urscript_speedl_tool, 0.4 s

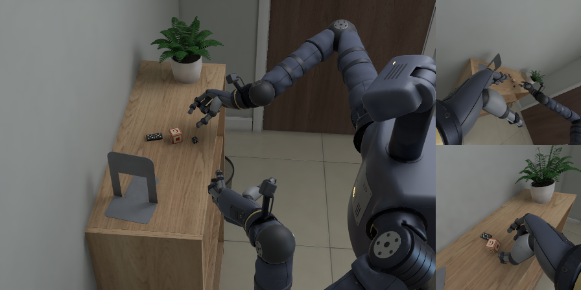R -66 1082 1359, -72 63 -30, -39 0 92, 33, tips 15 14 124, 15 80 125, 6 43 74, -10 40 66, -21 39 60. L 57 888 900, 27 23 93, 96 -11 -25, 96, tips 15 12 123, 21 -106 124, 4 -106 125, -13 -107 122, -28 -104 102. Camera 1150, 0 66 75, 100 0 0

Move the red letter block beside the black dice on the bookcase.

speedl(in_tool([0.022, -0.001, 0.109, -0.01, 0.00, 0.01]), a=5) # right
rq_move(167) # right
set_thumb([0.000, 0.000, 0.000]) # right
set_index([0.000, 0.000, 0.000]) # right
set_middle([0.000, 0.000, 0.000]) # right
set_ring([0.000, 0.000, 0.000]) # right
set_little([0.000, 0.000, 0.000]) # right
speedl(in_tool([0.000, 0.000, 0.000, 0.00, 0.00, 0.00]), a=5) # left
rq_move(0) # left
set_thumb([0.000, 0.000, 0.000]) # left
set_index([0.000, 0.000, 0.000]) # left
set_middle([0.000, 0.000, 0.000]) # left
set_ring([0.000, 0.000, 0.000]) # left
set_little([0.000, 0.000, 0.000]) # left
